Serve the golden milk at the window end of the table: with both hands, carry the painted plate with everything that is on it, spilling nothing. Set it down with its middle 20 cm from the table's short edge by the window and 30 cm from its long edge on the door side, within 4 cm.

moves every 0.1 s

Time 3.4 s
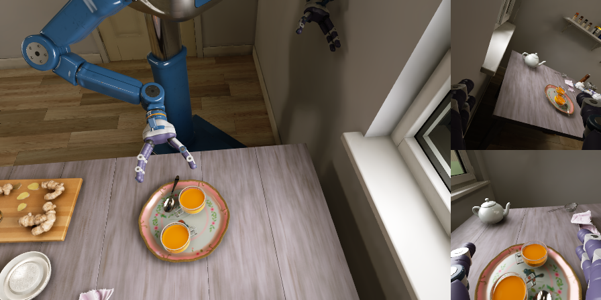C553 R456672361525529408403507476126t500425646i512574647m488574647e364628435 L571638469495528404409458493126t500575645i512426647m488426647e561575594

R496499500 L498496510
R493501499 L498498511500501501500
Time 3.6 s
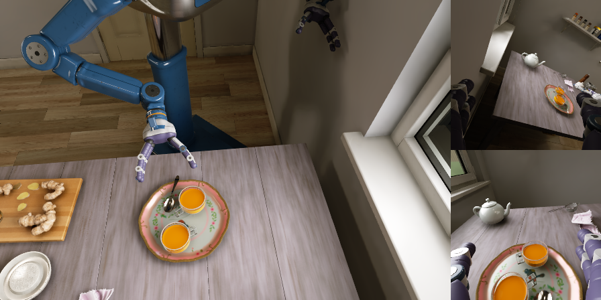C553 R455672361525529408403507476126t500425646i512574647m488574647e364627435 L571639469494528404409458493126t500575645i512426647m488426647e562574593

R488504497499501502500
R478508493497501505500
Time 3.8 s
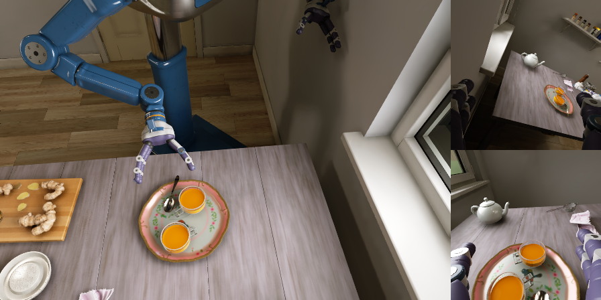C553 R453674360524529407403505476126t500425646i512574647m488574647e364627434 L571639469494528404409458494126t500575645i512426647m488426647e563572591

R466512490494501508500
R455515485492500510500
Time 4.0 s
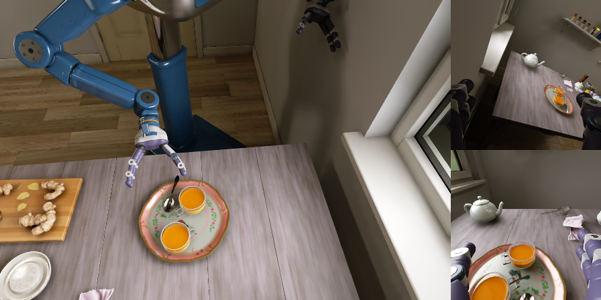C553 R449676358523527406403500476126t500425646i512574647m488574647e362623432 L571639469494528404409458494126t500575645i512426647m488426647e563572591

R448516480490497512500
R443513476488493513500
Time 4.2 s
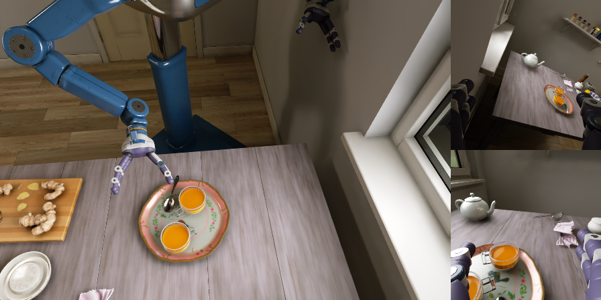C553 R436680353524520405404488473126t500425646i512574647m488574647e361616426 L571639469494528404409458494126t500575645i512426647m488426647e563572591

R443507474486489514500
R449501474487484513500
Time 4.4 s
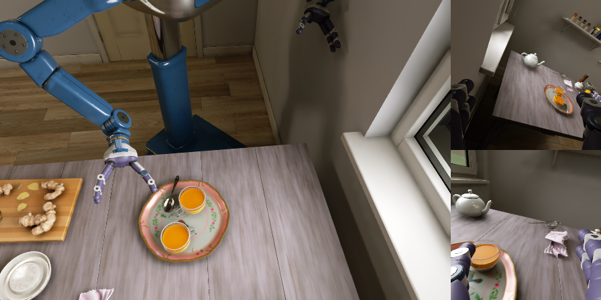C553 R425682347532514406409476466126t500425646i512574647m488574647e361608419 L571639469494528404409458494126t500575645i512426647m488426647e563572591

R457497474489477513500
R469496476494471512500
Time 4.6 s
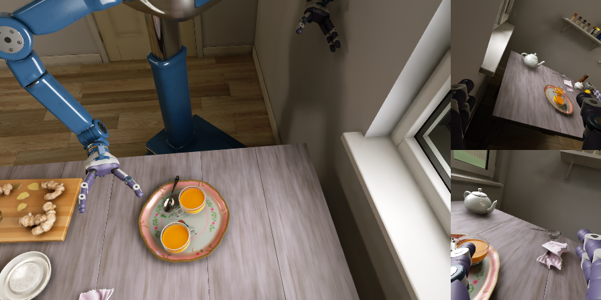C553 R418681342548511413420465451126t500425646i512574647m488574647e363600411 L571639469494528404409458494126t500575645i512426647m488426647e563572591

R482498479499467512500 L498496511
R493503484505465512500
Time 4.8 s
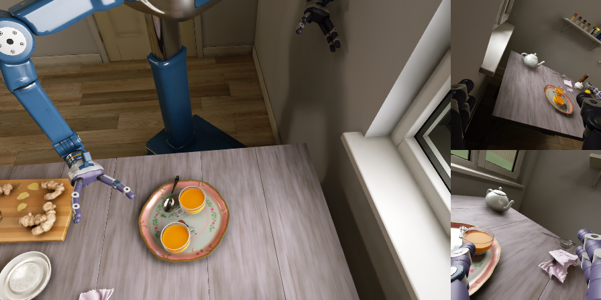C553 R416682338567517428438460433126t500425646i512574647m488574647e369594401 L571639469494528404410458494126t500575645i512426647m488426647e564571591

R501508491511464513500
R507513498516466513500
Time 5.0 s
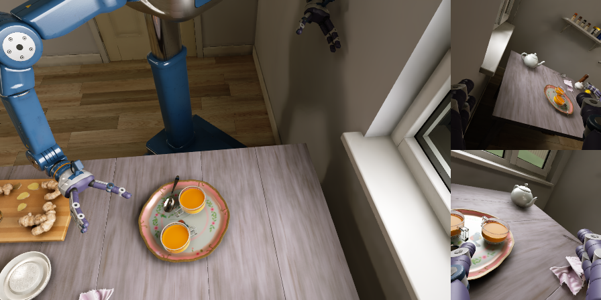C553 R417685337581529449461462416126t500425646i512574647m488574647e376592394 L571639469494528404410458494126t500575645i512426647m488426647e564571591

R510517504519469515500
R511520507519474516500
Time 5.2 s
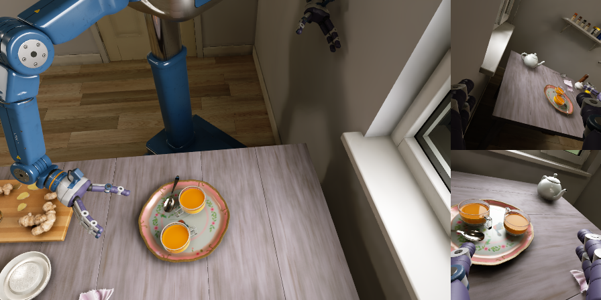C553 R419689338585544473484471405126t500425646i512574647m488574647e384592388 L571639469494528404410458494126t500575645i512426647m488426647e564571591

R508520509518479516500
R507519510516482514500
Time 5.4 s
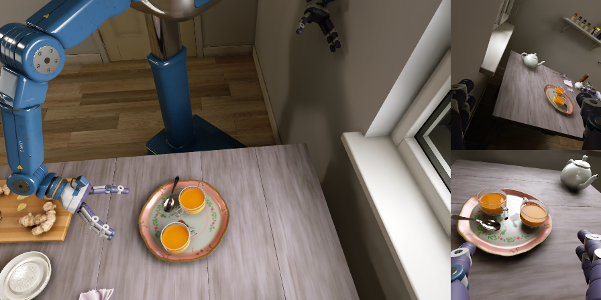C553 R421694340582556492501483401126t500425646i512574647m488574647e391592384 L571639469494528404409458494126t500575645i512426647m488426647e564571591

R505515509513487511500
R503510508509491508500
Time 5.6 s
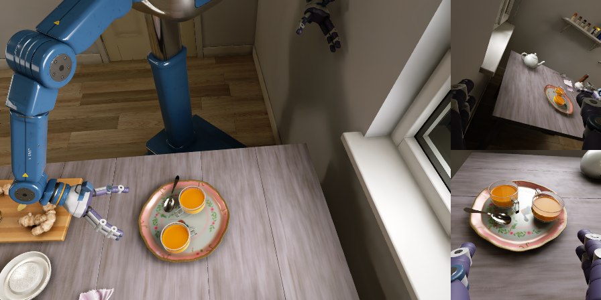C553 R422698342578562504511492401126t500425646i512574647m488574647e397595381 L571639469494528404410458494126t500575645i512426647m488426647e564571591

R501504506504495505500
R499500503
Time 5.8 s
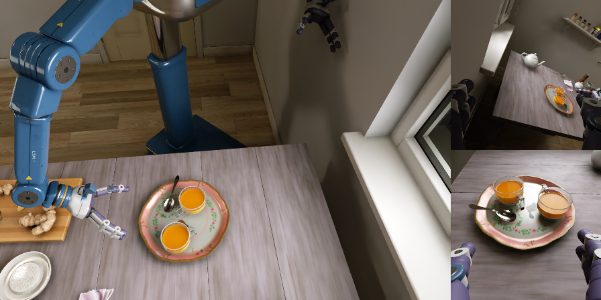C553 R422699343577564507514494401126t500425646i512574647m488574647e399595381 L571639469494528404410458494126t500575645i512426647m488426647e564571591

hold
hold
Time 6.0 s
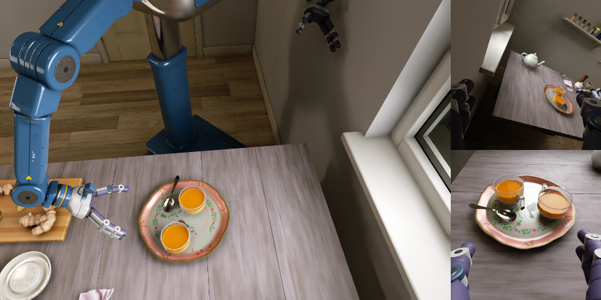C553 R422699343576564507514494401126t500425646i512574647m488574647e399595380 L571639469494528404409458494126t500575645i512426647m488426647e564571591

hold
hold
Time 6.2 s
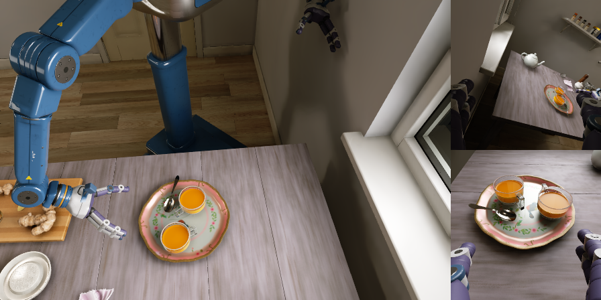C553 R422699343576564507514494401126t500425646i512574647m488574647e399595380 L571639469494528404409458494126t500575645i512426647m488426647e564571591

hold
R499496502
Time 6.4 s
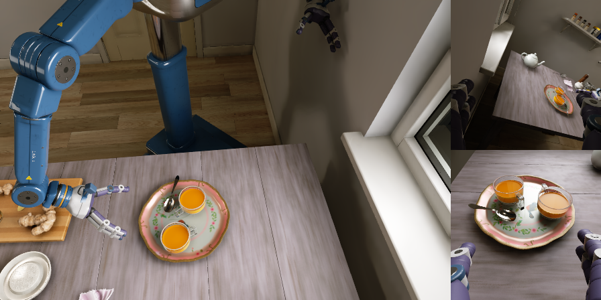C553 R422699343577564507514494401126t500425646i512574647m488574647e399595380 L571639469494528404410458494126t500575645i512426647m488426647e564571591

hold
R498497502
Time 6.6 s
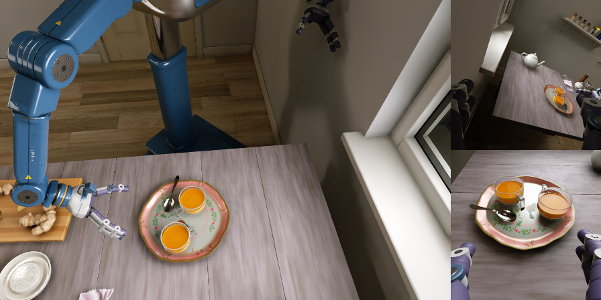C553 R422698343577564507514494401126t500425646i512574647m488574647e398595381 L571639469494528404409458494126t500575645i512426647m488426647e564571591

hold
hold
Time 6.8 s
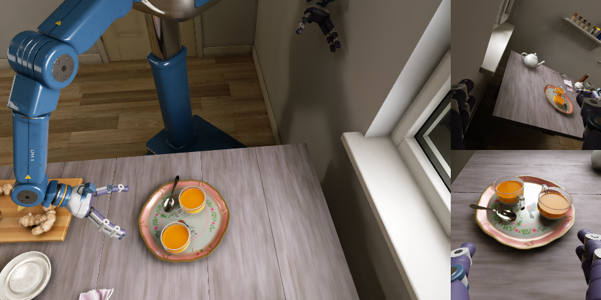C553 R422698343577564507514494401126t500425646i512574647m488574647e398595381 L571639469494528404409458494126t500575645i512426647m488426647e564571591

L496491510500501499500
R500499502 L494486508500503498500
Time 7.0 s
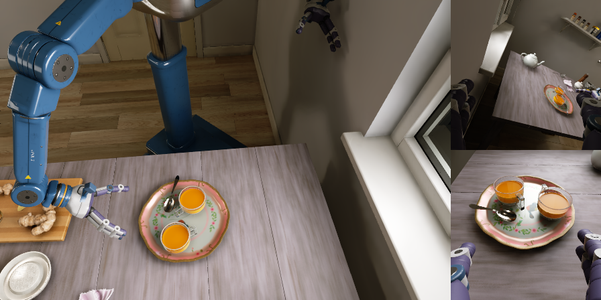C553 R422698343577564507514494401126t500425646i512574647m488574647e398595381 L571638469493528404409459495126t500575645i512426647m488426647e563571591

R500500502 L491479505501507496500
R500501502 L486473501504511494500
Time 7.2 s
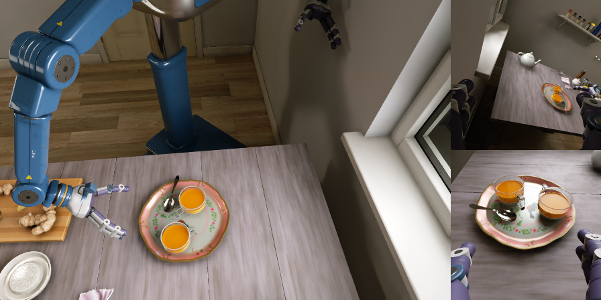C553 R422699343577564507514494401126t500425646i512574647m488574647e399595381 L569634467488529405407462500126t500575645i512426647m488426647e564569590

R500502501 L478476494512515492500
R500503501 L472486488519516492500
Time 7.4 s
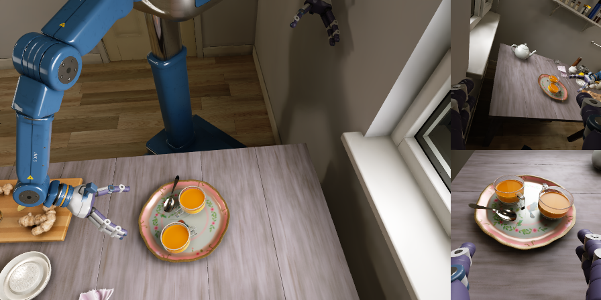C553 R422699344576564507514494401126t500425646i512574647m488574647e400596380 L564630464480540410406467507126t500575645i512426647m488426647e565557583

R500504501 L468507479518514494500
R500505500 L468528472511512497500
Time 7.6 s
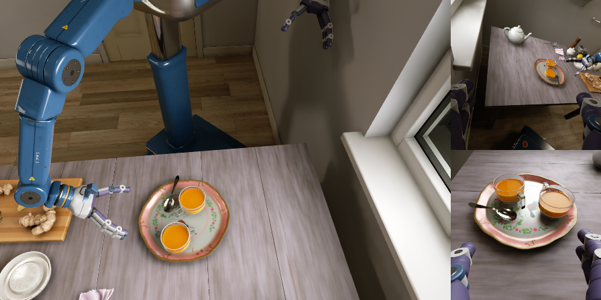C553 R422700344577564507514494401126t500425646i512574647m488574647e401597380 L559631461474549417405469511126t500575645i512426647m488426647e563536559

R501506500 L471542469502509499500
R503505502 L474548471496508500500
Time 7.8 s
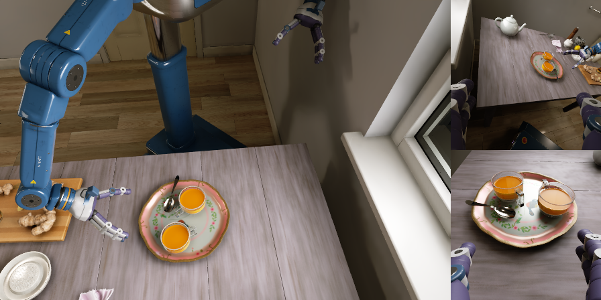C553 R422703343577564507514494401126t500425646i512574647m488574647e402599380 L552642452468552421406470518126t500575645i512426647m488426647e561532531

R503504503 L475551473493507499500
R502504503 L475550473492508498500
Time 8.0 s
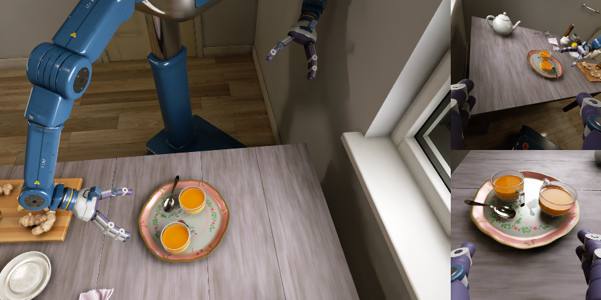C553 R423704343576564507514494401126t500425646i512574647m488574647e404601380 L547652446464549420407471524126t500575645i512426647m488426647e560540509

R501505502 L474548472492508497500
R501506501 L474547470493509496500
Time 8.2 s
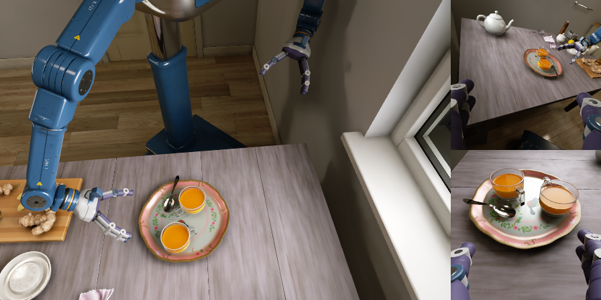C553 R424705343576564507514494401126t500425646i512574647m488574647e406603380 L542662440460546420408475531126t500575645i512426647m488426647e557551495

R501506501 L475547468493510496500
R502506502 L477548466493510495500
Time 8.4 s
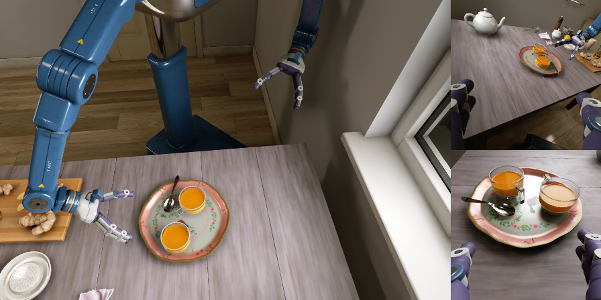C553 R424707343577564507514494401126t500425646i512574647m488574647e407605380 L537672433455543422411479540126t500575645i512426647m488426647e553562486

R503505503 L478547467492509495500
R503505503 L477546467491507496500
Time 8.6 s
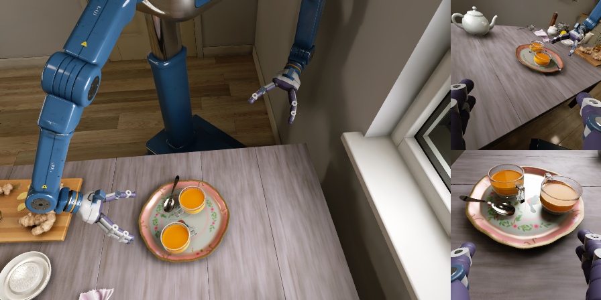C553 R425708343577564507514494401126t500425646i512574647m488574647e408606380 L533681425452541422413485546126t500575645i512426647m488426647e550573480

R502505502 L476547468490506496500
R502505501 L475548469490505496500
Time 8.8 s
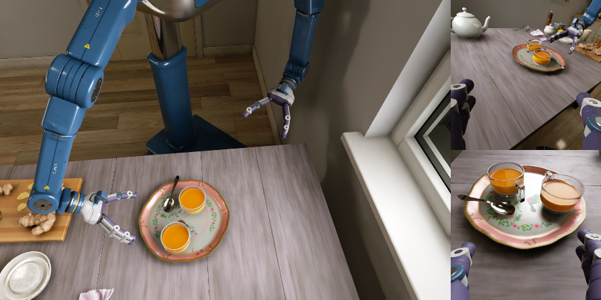C553 R425709343577564507514494401126t500425646i512574647m488574647e409608380 L528691418449536422415490551126t500575645i512426647m488426647e548586477

R502504502 L476546471490504495500
R502503502 L477542474491502494500
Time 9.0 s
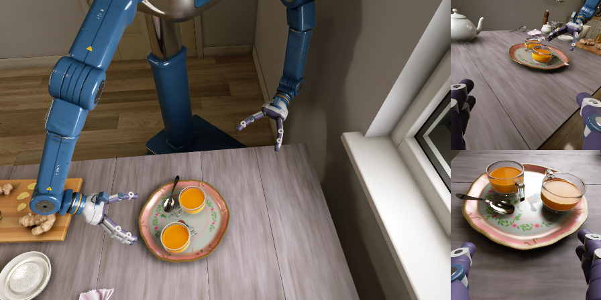C553 R426710344577564507514494401126t500425646i512574647m488574647e410610380 L525698413448533421416495554126t500575645i512426647m488426647e545598476

R500502502 L481535479493500494500
R500502502 L484528483495500495500
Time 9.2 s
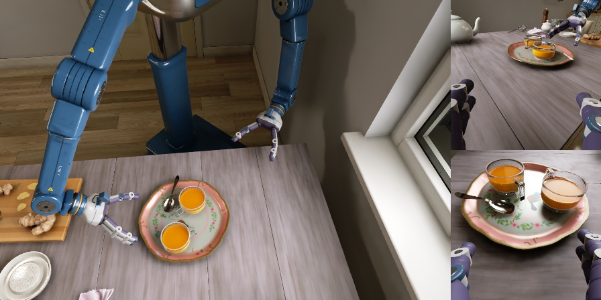C553 R426711344576564507514494401126t500425646i512574647m488574647e410611381 L520707407449530420416502554126t500575645i512426647m488426647e541609477

L489518489496500496500
R501500502 L493510494497499497500
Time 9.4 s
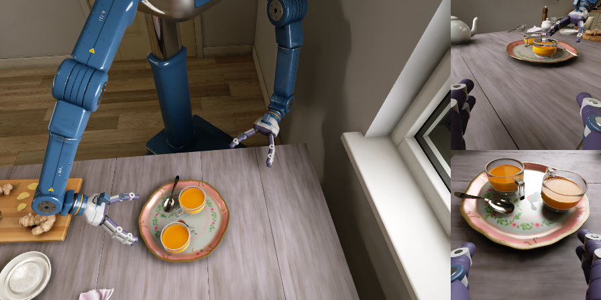C553 R426712344577564507514494401126t500425646i512574647m488574647e411611381 L518711404449529419417506555126t500575645i512426647m488426647e538615478

L496504499
hold
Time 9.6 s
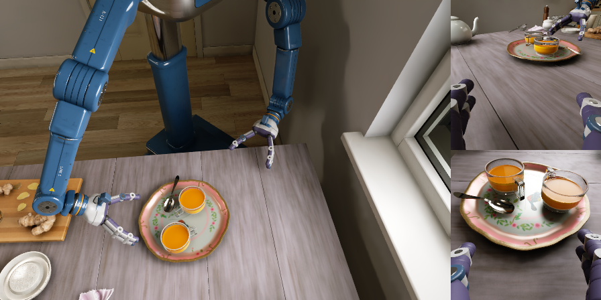C553 R427712344577564507514494401126t500425646i512574647m488574647e411611381 L518712404450529419416506554126t500575645i512426647m488426647e538617479

hold
hold
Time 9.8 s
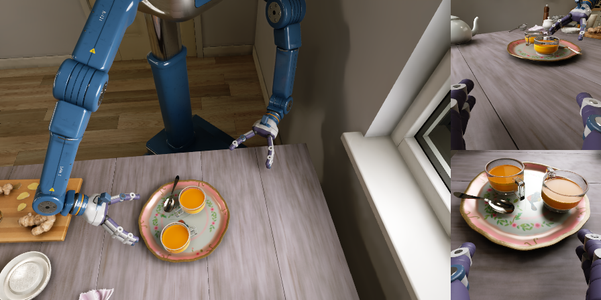C553 R427712344577564507514494401126t500425646i512574647m488574647e411611381 L518712404450530419416507554126t500575645i512426647m488426647e538617479

hold
hold
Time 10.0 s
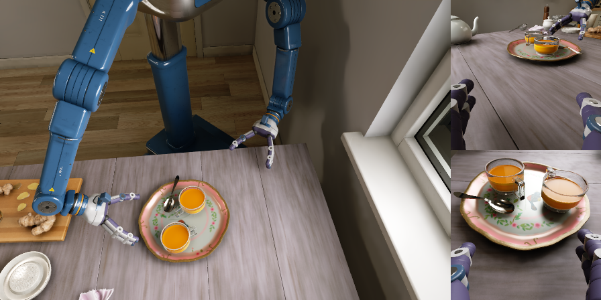C553 R427712344577564507514494401126t500425646i512574647m488574647e411611381 L518712404450530419416507554126t500575645i512426647m488426647e538617479

hold
hold
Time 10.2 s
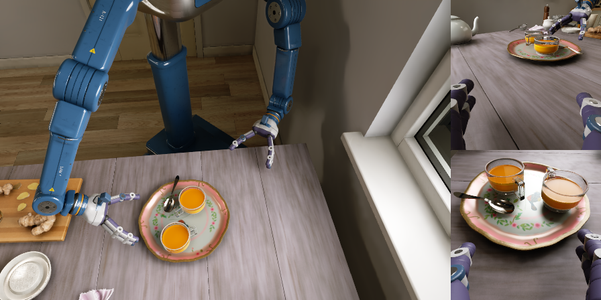C553 R427712344577564507514494401126t500425646i512574647m488574647e411611381 L518712404450530419416507554126t500575645i512426647m488426647e538617479

hold
R499500501
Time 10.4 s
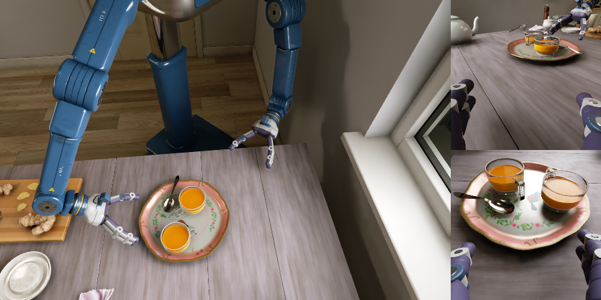C553 R427712344577564507514494401126t500425646i512574647m488574647e411611381 L518712404450530419416507554126t500575645i512426647m488426647e538617479

R501502502
R502503502
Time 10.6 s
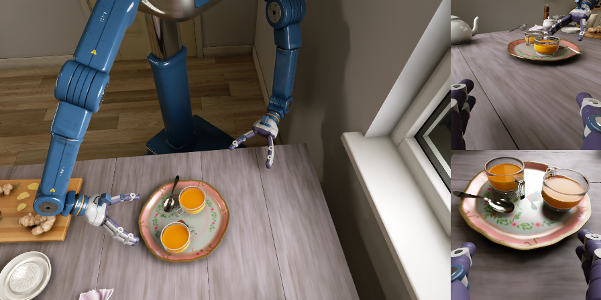C553 R427713344576564507514494401126t500425646i512574647m488574647e411612381 L518712404450530419416507554126t500575645i512426647m488426647e538617479

R502503502
R502504502501500501500
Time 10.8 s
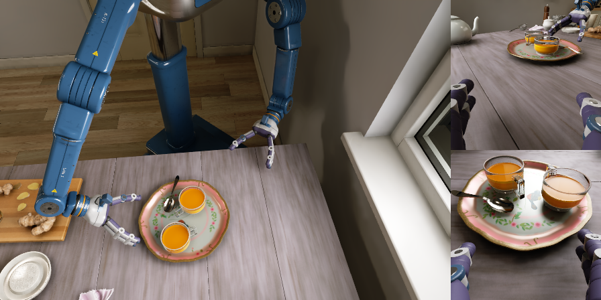C553 R427714344576564507514494401126t500425646i512574647m488574647e412613381 L518712404450530419416507554126t500575645i512426647m488426647e538617479

R502504503
R501504502
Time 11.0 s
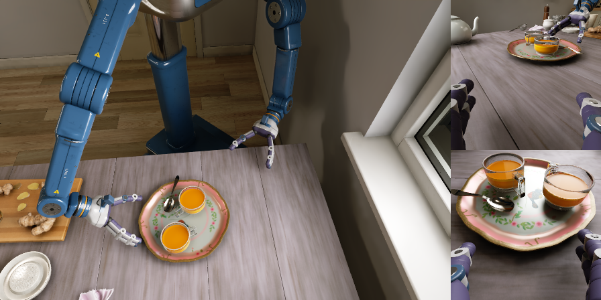C553 R428715344576565507514495401126t500425646i512574647m488574647e412615382 L518712404450530419416507554126t500575645i512426647m488426647e538617479

R500504502
R500504503
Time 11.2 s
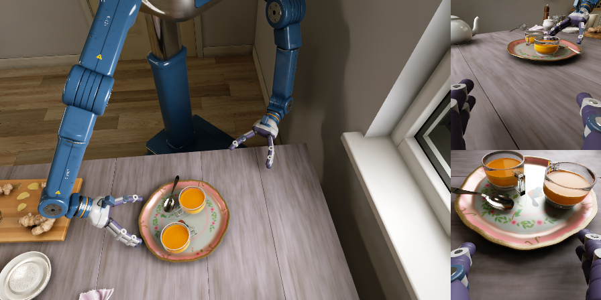C553 R428716344576565507514495401126t500425646i512574647m488574647e413616382 L518712404450530419416507554126t500575645i512426647m488426647e538617479

R500504502
R499504502
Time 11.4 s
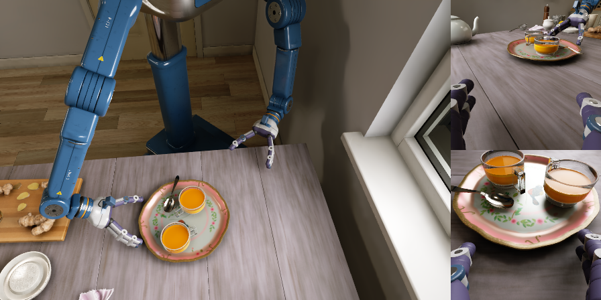C553 R428717344576565507514495401126t500425646i512574647m488574647e413618383 L518712404450530419416507554126t500575645i512426647m488426647e538617479

R499503502
R500503502
